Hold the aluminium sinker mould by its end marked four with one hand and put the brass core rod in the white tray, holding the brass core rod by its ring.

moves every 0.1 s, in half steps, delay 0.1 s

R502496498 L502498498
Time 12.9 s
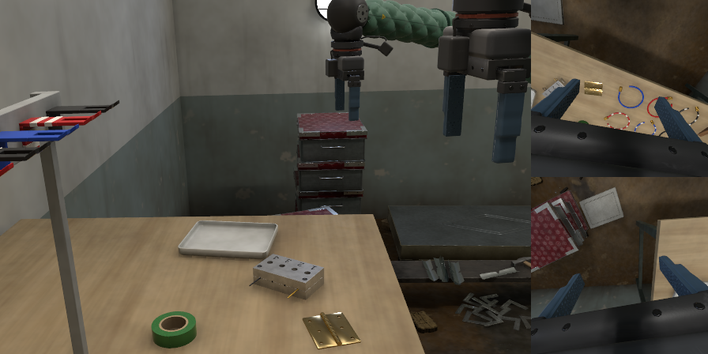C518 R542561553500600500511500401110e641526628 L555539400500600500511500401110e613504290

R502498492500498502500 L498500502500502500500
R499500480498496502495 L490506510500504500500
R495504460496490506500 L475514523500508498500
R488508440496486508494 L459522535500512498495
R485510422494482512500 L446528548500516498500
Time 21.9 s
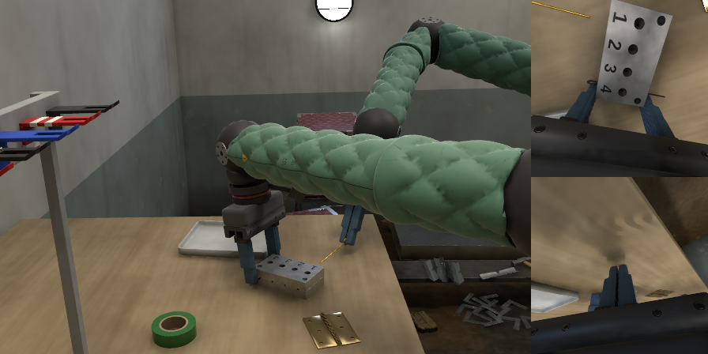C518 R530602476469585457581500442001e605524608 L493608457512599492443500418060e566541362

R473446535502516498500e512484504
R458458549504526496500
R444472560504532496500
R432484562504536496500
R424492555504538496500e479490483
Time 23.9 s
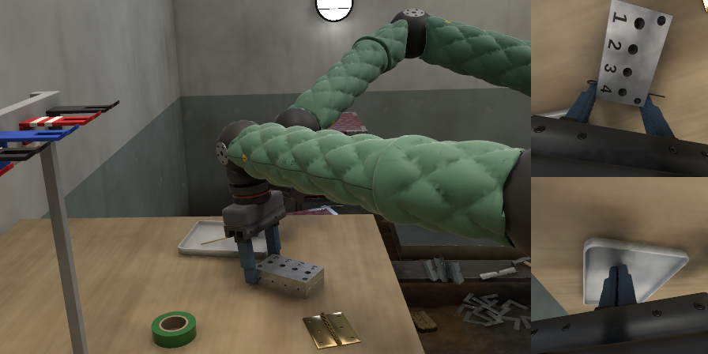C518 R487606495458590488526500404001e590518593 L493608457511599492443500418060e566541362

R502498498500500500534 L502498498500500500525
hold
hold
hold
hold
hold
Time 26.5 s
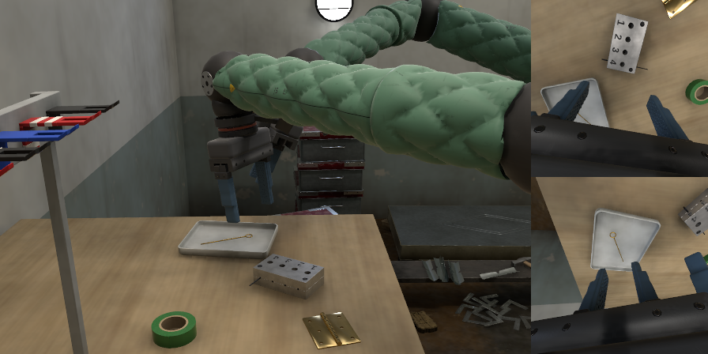C518 R491579496458590488526500404035e597509596 L489581460512599492443500418085e567528369

done
